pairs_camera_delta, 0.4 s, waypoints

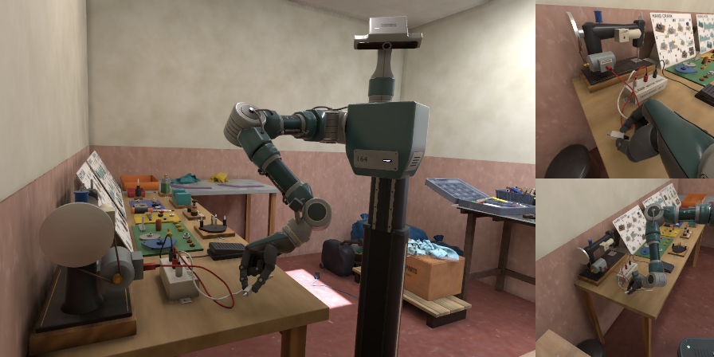R -38 236 733, -29 85 -44, -90 -8 43, 2, tips 15 35 124, 16 58 125, 7 45 63, -10 43 56, -22 41 51. Base. Camera 1203, 4 -99 -12

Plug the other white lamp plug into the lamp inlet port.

position x=-104 y=-110 z=+26 rotation rx=-3.7 ry=+16.2 rz=+4.0 grip=-2 thumb thumb_x=+1 thumb_y=+12 thumb_z=-4 index index_x=+2 index_y=-12 index_z=-4 middle middle_x=+0 middle_y=+0 middle_z=+0 ring ring_x=+0 ring_y=+0 ring_z=+0 little little_x=+1 little_y=-1 little_z=+0
